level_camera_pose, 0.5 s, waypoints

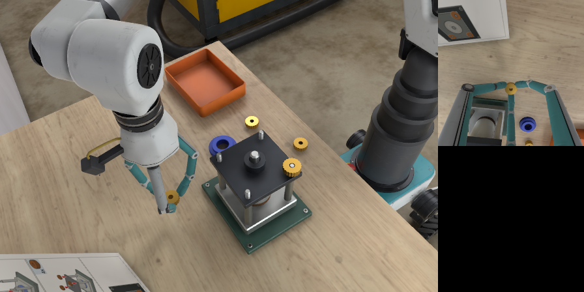R -122 543 318, 1 100 0, -14 0 99, 22, tips 0 -17 198, 15 8 199, -15 9 199. Camera 594, -6 79 61, 100 8 0
R469636330501600500486500599022t500500500i500500500m500500500

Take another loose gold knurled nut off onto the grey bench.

R468646329500600500521500598007t500513496i480488491m519489493
